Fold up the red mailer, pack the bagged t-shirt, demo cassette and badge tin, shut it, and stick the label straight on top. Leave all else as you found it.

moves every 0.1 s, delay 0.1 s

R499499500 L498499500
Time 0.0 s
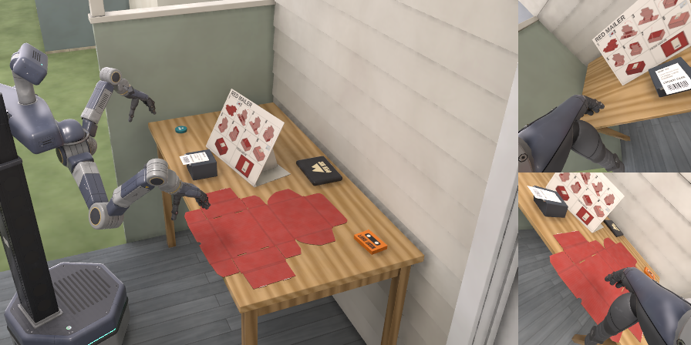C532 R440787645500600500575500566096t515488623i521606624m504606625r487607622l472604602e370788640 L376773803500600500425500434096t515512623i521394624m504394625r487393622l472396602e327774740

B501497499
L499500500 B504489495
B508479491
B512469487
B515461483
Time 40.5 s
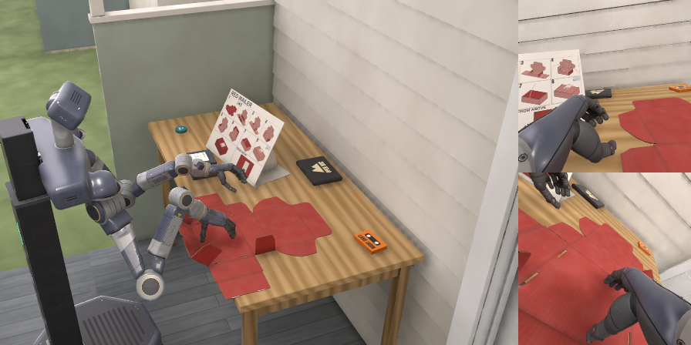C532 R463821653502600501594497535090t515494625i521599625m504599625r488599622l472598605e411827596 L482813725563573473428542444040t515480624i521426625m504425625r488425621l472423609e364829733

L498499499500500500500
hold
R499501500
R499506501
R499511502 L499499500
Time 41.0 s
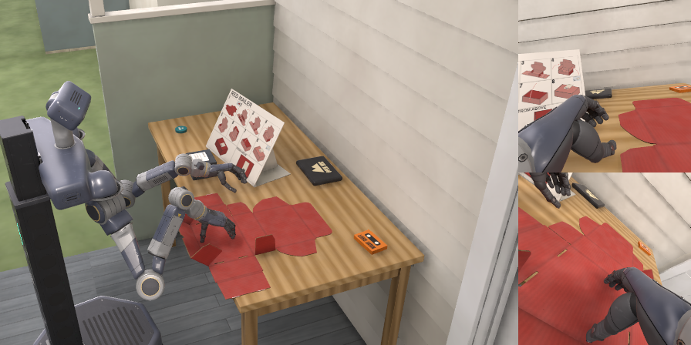C532 R463822653502600501594498535090t515494625i521599625m504599625r488599622l472598605e410827596 L482813724563573473428542444040t515480624i521426625m504425625r488425621l472423609e364829732

R500513502500501500500
R500512502 L499500500
R498506500501500496500 L500503501
R496501499502500493500e480510501 L501506501
R496501499503500492500e475512503 L501507501
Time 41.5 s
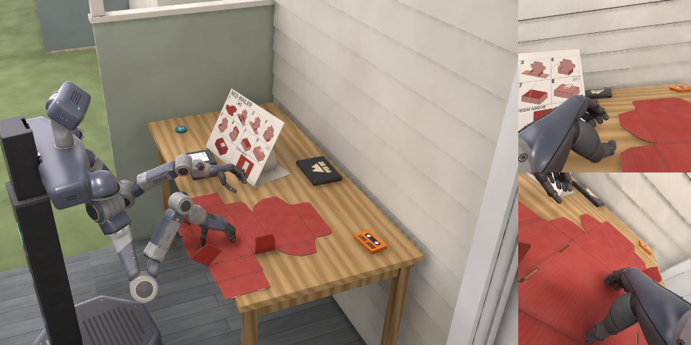C532 R463826653506600502594494534090t515494625i521599625m504600625r488599622l472598605e404831597 L482814724563573473428542444040t515480624i521426625m504425625r488425621l472423609e364829732

R497501500503500492500t501500499e473513506 L501508501
R498502500502500494500m500499500 L502517500500501500500
Rt501501499 L502526498
Rt501501500 L504519489
R500503500500500500500 L506507482501501499500
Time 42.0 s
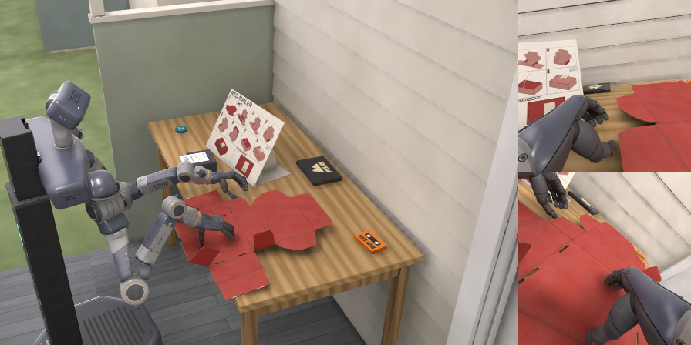C532 R462826653514599505593485534091t514493623i521599625m504600625r488599622l472598605e396834599 L483824724563573473428541445040t515480624i521426625m504425625r488425621l472423609e361830732

R500504501499500504500t501502501 L505500485507507496500
R501505502498500507500t502503501 L502500490514514494500
R502505502497500507500 L500498492517517493500t502503501
R501504501497500506500t503505502 L500496491517518493500t502504501e498493527
R500504501499500504500t503506502m501500501 L501490488517518493500t503505501e503487532
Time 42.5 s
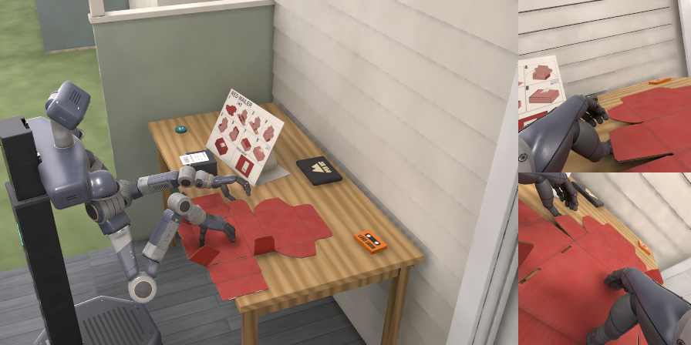C532 R463826653505600502594494534092t514491623i521599625m504599625r488600622l472598605e404831597 L485824718564573474424555467037t513478624i521426625m504425625r488425621l472423609e361830735

Rt503506502 L501485486518518494500
Rt503506502 L500482484518518494500t504503500
R499503501t503506502 L500483483517518495500t505502500
Rt503506501 L501486482517518495500t504500500
Rt503506501m500501501 L501488481517518494500t503499500
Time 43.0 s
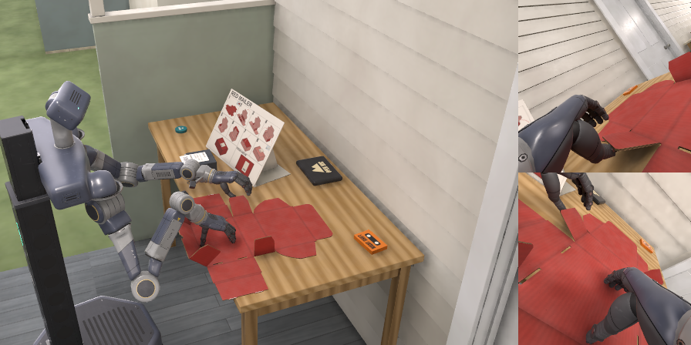C532 R463827653502600501594498534091t515493625i521599625m504599625r488600622l472598605e406830597 L486815709564573477429568520043t516484625i521426625m504425625r488425621l472423609e365818753

Rt503507501 L501490480516517494500t502498500e516457523
L501492479515517494500e516469509
Rm500501500 L501494477515518494500t501497500e514488494
L500496475515520494500t501497500
Rt503507501 L499498474515521495500t500496500
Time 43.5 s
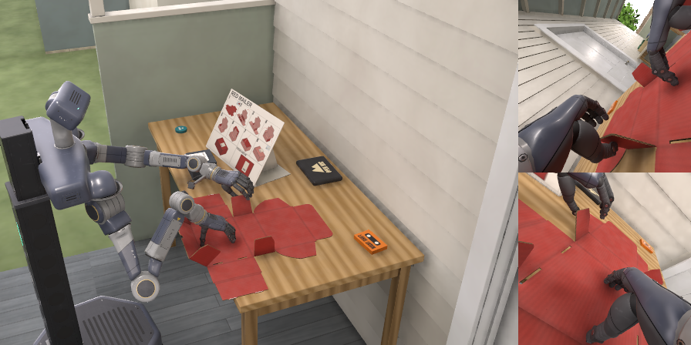C532 R463827653502600501594498534091t515493624i521599625m504599626r488600622l472598605e406830597 L487811698565573478451562561042t516483625i521426625m504425625r488425621l472423609e373801761

L499502474514520495500
Rm501501500 L501507473511516499500
Rt503508502 L503513471508511503500
L503521474506505504500
L502526479505501504500
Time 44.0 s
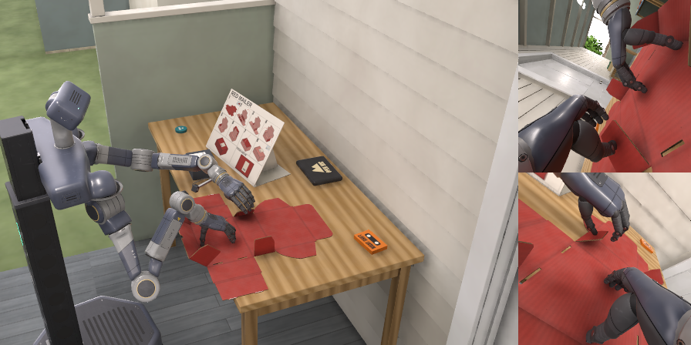C532 R463827653502600501594498534091t515493624i521599625m504599625r488600622l472598605e406830597 L488816683559577475474547584040t515481625i521426625m504425625r488425621l472423609e383798750

L500519488
L500507496
L501495495500499500500t502500500e504493500
L503483491
L503472493t502501500
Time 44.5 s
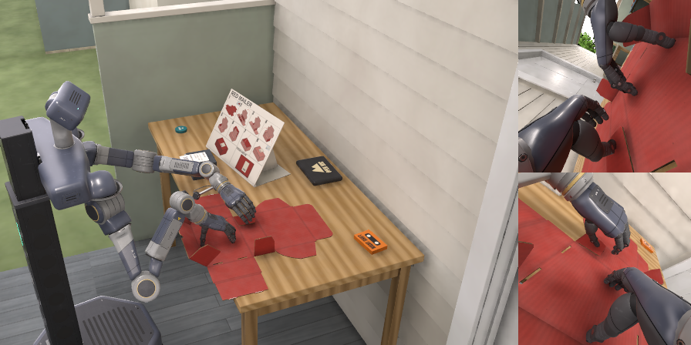C532 R463827653502600501594498534090t515494624i521599625m504599625r488600622l472598605e407829597 L489820677557579479472543586039t515479624i521426625m504425625r488425621l472423609e385797745

Rt503508501 L500467498t501501500
L497463505t500501500
Rm499501500 L495462511t499501500e501480512
Rt502509502m499500501 L496475509e500486509
hold
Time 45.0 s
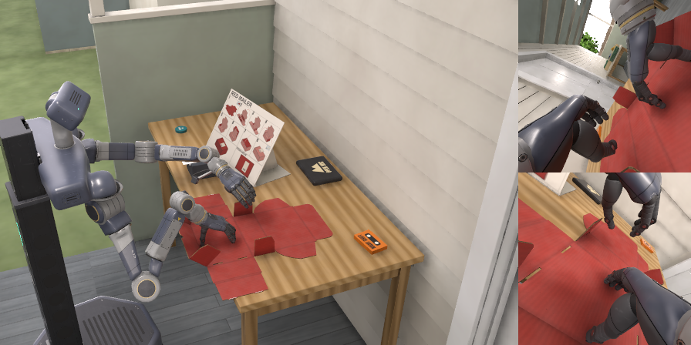C532 R463827653502600501594498534090t515494624i521599625m504600625r488600622l472598605e407829597 L488801678558579479472543586040t516480624i521426625m504425625r488425621l472423609e388787748

L500499500
hold
hold
hold
hold
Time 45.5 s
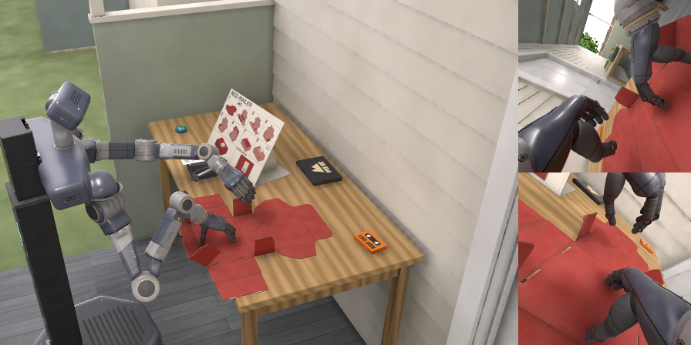C532 R463827653502600501594498534090t515494624i521599625m504599626r488600622l472598605e406830597 L488801678557579478472544586040t516481624i521426625m504425625r488425621l472423609e388786749

L499500501
R500503502 L499500502 B500500499
R501503505500499500500 L500500505 B499500497
R502503508 L500500508500499500500 B498499495
R501504510500499500500m501501500 L500499510 B497499493
R502504512500498500500 L500499512500498500500 B496498492
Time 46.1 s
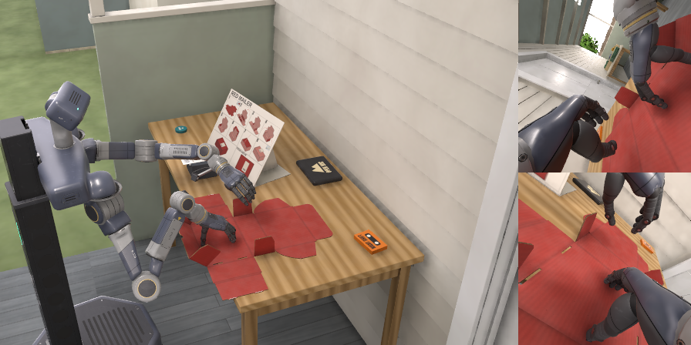C532 R463826653502600500594498534089t515495625i521599625m504598626r488600622l472598605e407829596 L488801679557579478472544586040t516481624i521426625m504425625r488425621l472423609e388787749

R503504515500498500500 L500500515500497500500 B496498490
R503504517501497500500t502507501 L501500518500497500500 B495498488
R504503520501497500500m501502500 L502500522500497500500 B494498485
R504503522500497499500t501507501 L501500524500497500500 B493497484
R504503524500496499500t501506501 L501499525500497500500e494498512 B493497483
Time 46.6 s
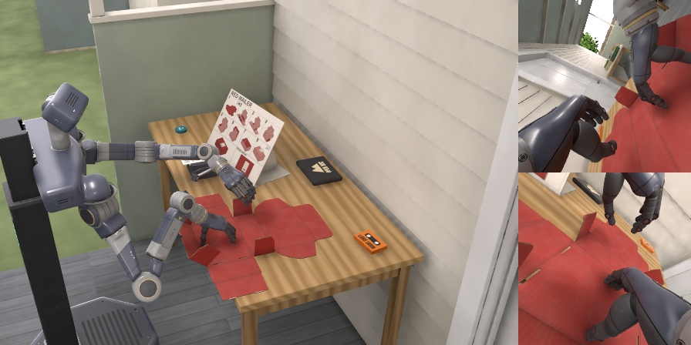C532 R463826653501600500594499534089t516495625i521599625m504599625r488600622l472598605e408827593 L488801679557579478472544586040t516481624i521426625m504425625r488425621l472423609e388787748

R505504525501496500500m500501500 L501499526500497500500 B493497482
R505504527501496500500 L501499528500496500500 B492497480
R505503528500496499500t501506501e514493509 L501500530500496500500 B491497479
R506503529500496499500 L502499531500496500500 B491497478
R506503530501495499500t501505501 L502499532500495500500 B491496478
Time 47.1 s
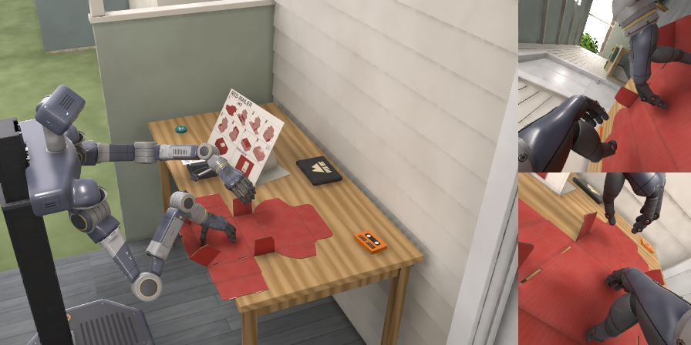C532 R463827653501600500594499534089t515495625i521599625m504600625r488600622l472598605e409823589 L488801679557579478473544586040t516481624i521426625m504425625r488425621l472423609e387788747

R506503531501495499500 L502500533500495500500 B491496477
R506503531501495500500t501505501 L501500533500495500500 B491496477
R506503531501495500500 L501500534501495500500e492499514 B490496477
R506503531501495499500 L502500534501496500500e491498514 B490496477
R506503531500496499500m500501501 L502499533500496500500e492500512 B490497476
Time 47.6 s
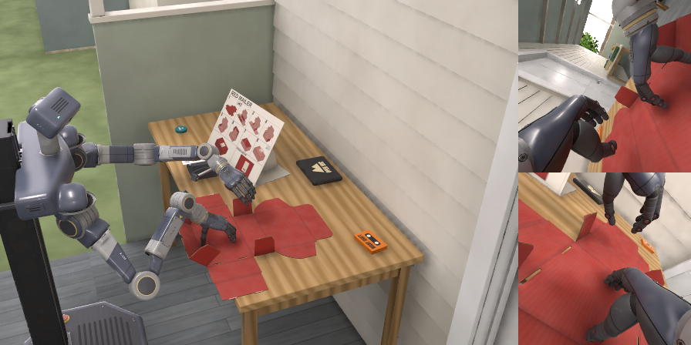C532 R463826653501600501594499535089t515495625i521599625m504600625r488600622l472598605e408818585 L488801679557579479472543586040t516481624i521426625m504425625r488425621l472423609e387789746

R506504531500496499500t501504501 L502500533499495500500e492501512 B491497477
R506504530500495499500 L501500532500495500500e492502511 B491496478
R505504529501495500500t501504501 L501500531500496500500e493502510 B491496478
R505504527501496500500t501504501m500501500 L502500529500496500500 B491497479
R505504525500496500500 L502499528500496500500 B492497480
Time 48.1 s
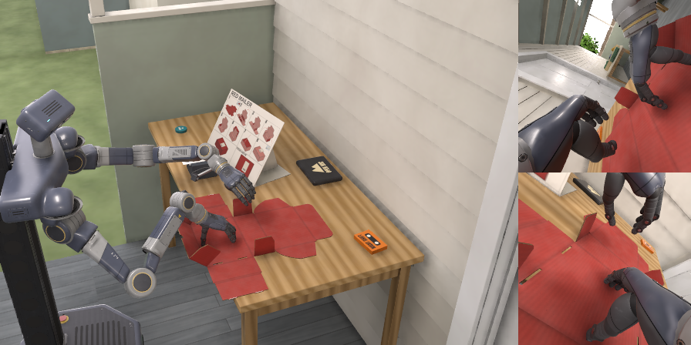C532 R463826653501600501594498534089t515496625i521599625m504600626r488600622l472598605e406814583 L488801679557579478473544586040t516481624i521426625m504425625r488425621l472423609e386789743

R505504524500496499500t501503500 L501499527500496500500 B493497482
R504504522500497499500t500502500m499500500 L502500524500496500500 B493497483
R504504521501497500500e507494511 L502500522500497500500 B493498484
R503504518501497500500 L501500519501498500500 B494498486
R502504516500498499500 L500499518501498500500 B495498488
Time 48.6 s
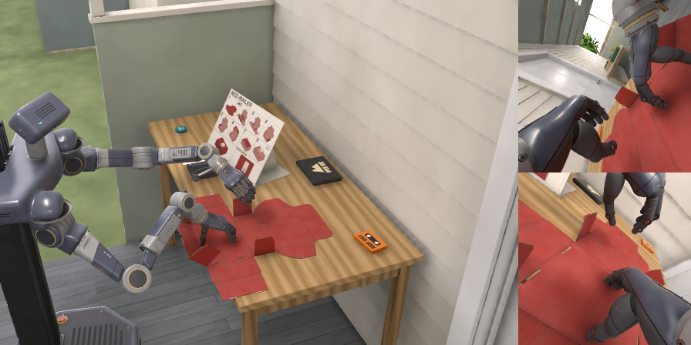C532 R463826653501600501594498534089t515495624i521599625m504600625r488600622l472598605e403809582 L488801679557579478473544586040t516481624i521426625m504425625r488425621l472423609e385790741

R502504514500498499500 L501499515500497500500 B496498489
R502504511t501502501 L500500511e497498505 B497498491
R501504508500499500500 L500500509500499500500 B497499493
R501504506500499500500 L500499507500499500500 B498499495
Rt501501500
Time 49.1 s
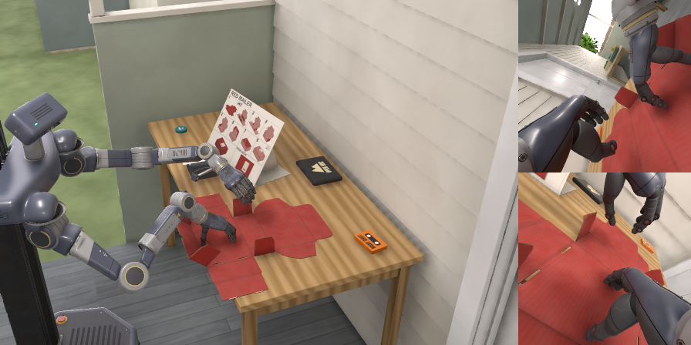C532 R463826653501600500594499534089t515495625i521599625m504600625r488600622l472598605e401807582 L488801679557579478473543586040t516481624i521426625m504425625r488425621l472423609e385790740

R499504501m500499501 L500500501
hold
hold
hold
R498502501 L498499501
R498504502500499500500m500501500 L497498502
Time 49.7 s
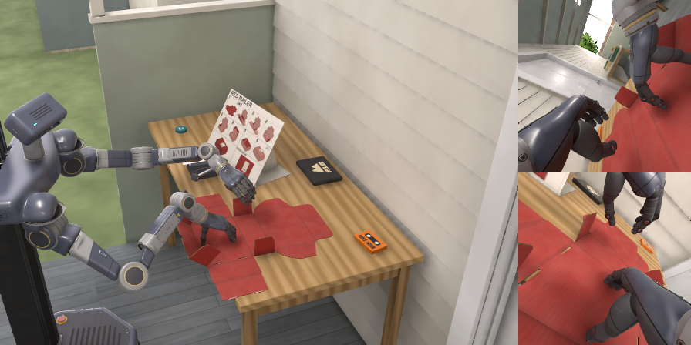C532 R463826654502600500594498534090t515494624i521599625m504599626r488600622l472598605e401807582 L488801679557579478472543586040t516481624i521426625m504425625r488425621l472423609e385790740

L497498502500499500500
R497504501m501501500
hold
R498504501
hold
hold
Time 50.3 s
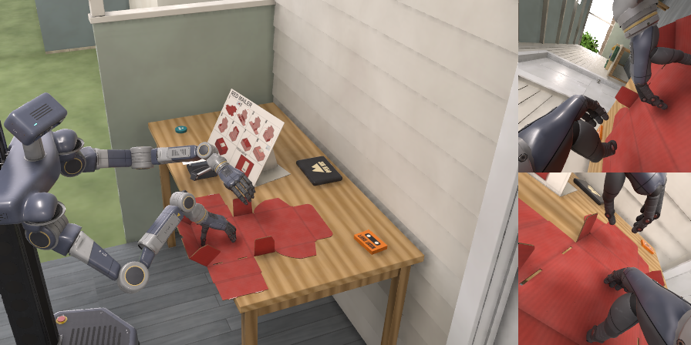C532 R463826654502600500594498535090t514494624i521599625m504599625r488600622l472598605e401807582 L488801679557579479472543585040t516481624i521426625m504425625r488425621l472423609e384790741

L500500499
Rm501500500 L500499498
L499499499
hold
Rt502502501 L499500500
hold
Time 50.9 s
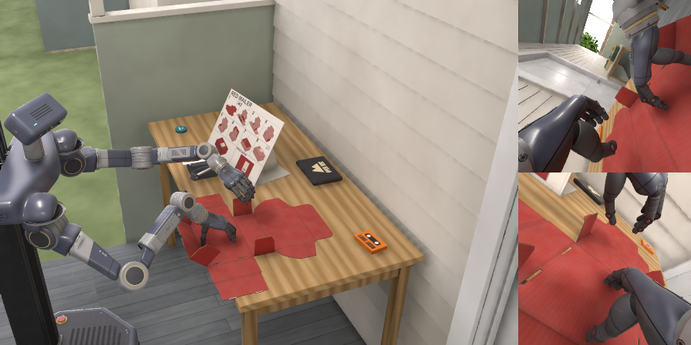C532 R463826654502600500594498535090t514494624i521599625m504600625r488600622l472598605e401807582 L488800679557579479472543586040t516481624i521426625m504425625r488425621l472423609e384790741

L500498502497496503500t499508500i500491500m500492500r500492500l500492500
Rt503502500 L502496506491488509500t499517500i500483500m500484500r500484500l500487499
L502493509487482514500t500524500i500477500m500477500r500477500l500482496
L501490511485481515500t500524498i500479499m500476499r500479500l500482494
L501489512485481514500i500488499m500484499e497485510
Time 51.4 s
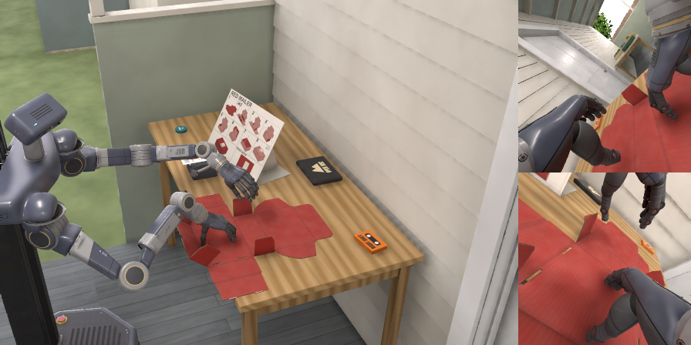C532 R463826654502600500594498535090t514494624i521599625m504600625r488600622l472598605e401807582 L488799682549584477449549571081t515501625i521405626m504405626r487405622l472406607e384788742

Rt503502501 L500488513486481515500i500493499r500492500
L498486514486481515500m500498500l500497498
L497485514485481515500
Rt504502501 L496486515485480515500
L495486515485480515500
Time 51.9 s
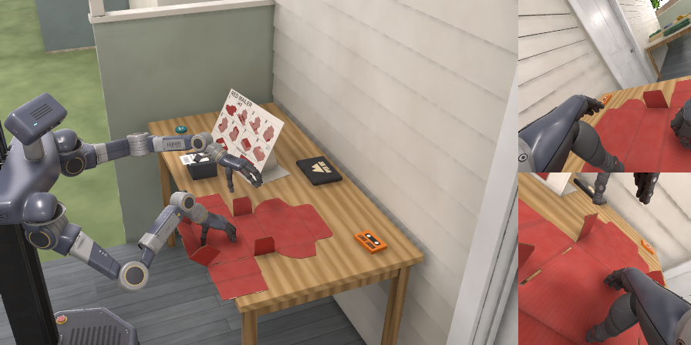C532 R463826654502600500594498535090t514494624i521599625m504600625r488600622l472598605e401807582 L488792690534589468416544532096t515512623i521394624m504394625r487393622l472396602e381779748

L495488516485481515500l500501501e497481506
L494491516486481515500l500501501
L493494516486481515500l500499500
L493497515485481515500
L494501514485481515500
